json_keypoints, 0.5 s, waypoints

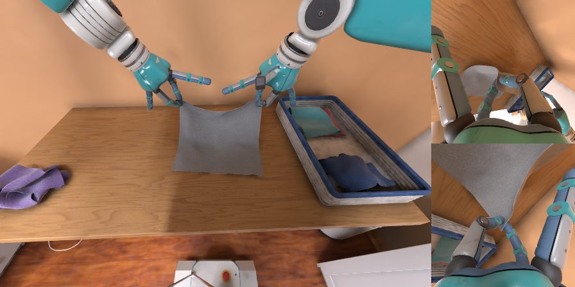R 521 -116 119, 26 24 -94, 96 1 27, 0, tips 0 -6 122, 98 0 106, 0 6 121, -98 0 106. L 530 100 120, 24 -46 -85, 97 1 26, 0, tips 0 1 119, 98 0 107, 0 -11 123, -99 0 106. Base. Head 0 48. Camera 155 0 354, 67 0 -74, 0 -100 0
{"right": {"points": [489.2, -144.9, 231.3, 511.0, -116.2, 116.4, 530.2, -116.1, 121.8], "thumb": [0.0, -5.6, 121.8], "index": [98.4, 0.0, 106.5], "middle": [0.0, 5.5, 120.7], "ring": [-98.1, 0.0, 106.3]}, "left": {"points": [501.8, 155.4, 222.8, 539.7, 99.9, 122.9, 520.4, 99.7, 117.6], "thumb": [0.0, 0.7, 118.9], "index": [98.3, 0.0, 106.6], "middle": [0.0, -10.9, 123.4], "ring": [-98.9, 0.0, 105.9]}, "base": [0.0, 0.0, 0.000], "head": [0.001, 0.838]}

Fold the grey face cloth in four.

{"right": {"points": [446.0, -140.6, 216.8, 479.4, -116.0, 103.7, 498.0, -115.9, 111.0], "thumb": [0.0, 1.8, 117.4], "index": [99.0, 0.0, 105.5], "middle": [0.0, -2.0, 116.4], "ring": [-98.3, 0.0, 105.8]}, "left": {"points": [479.3, 149.1, 211.6, 526.4, 99.5, 112.5, 507.7, 99.8, 105.5], "thumb": [0.0, -2.2, 117.2], "index": [98.7, 0.0, 106.5], "middle": [0.0, 2.4, 116.1], "ring": [-99.9, 0.0, 104.7]}, "base": [0.2, 0.0, 0.000], "head": [0.002, 0.838]}
